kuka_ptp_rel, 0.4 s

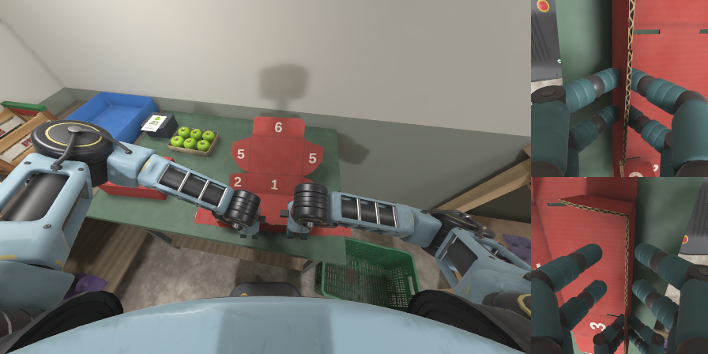R joints 41 38 -72 134 -140 104 87, 324 -93 111, 21 -2 -98, -97 8 -21, 26, tips 19 -22 131, 19 20 131, -19 20 131, -19 -20 131. L joints 87 23 -120 122 -122 68 104, 334 46 60, 19 -2 -98, 98 -7 19, 0, tips 19 8 128, 19 -6 127, -19 -6 128, -19 8 128. Torso joints 770. Base. Head 0 55. Camera 123 -1 639, 57 0 -82, 0 -100 0

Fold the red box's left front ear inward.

R: PTP_REL {A1 0.47, A2 0.97, A3 -5.68, A4 -3.34, A5 -3.03, A6 -6.01, A7 0.78}
R: GRIP(14.0)
R: SET_thumb({thumb_x 0.0, thumb_y 5.2, thumb_z -0.1})
R: SET_index({index_x 0.0, index_y -5.3, index_z -0.1})
R: SET_middle({middle_x 0.0, middle_y -4.2, middle_z -0.3})
R: SET_ring({ring_x 0.0, ring_y 4.2, ring_z -0.3})
